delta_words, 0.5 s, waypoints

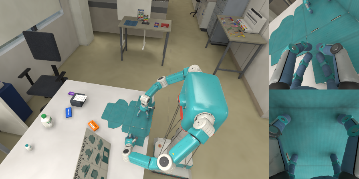R 115 1203 867, 0 100 0, -85 0 -53, 114, tips 0 -64 123, 63 0 123, 0 63 123, -63 0 123. L 2 1163 602, 14 41 90, 98 -19 -7, 15, tips 0 14 123, 15 0 123, 0 -14 123, -14 0 123. Base. Camera 2097, 2 71 70, 100 -2 0

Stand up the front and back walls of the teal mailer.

R right 1 down 7 tipaway 0 close 1t500501500i501500500m500501500r500500500 L left 1 down 7 away 1 tipaway 6 ccw 6 tipright 5 open 1t500500500i500500500m500499500r500500500 B500500500
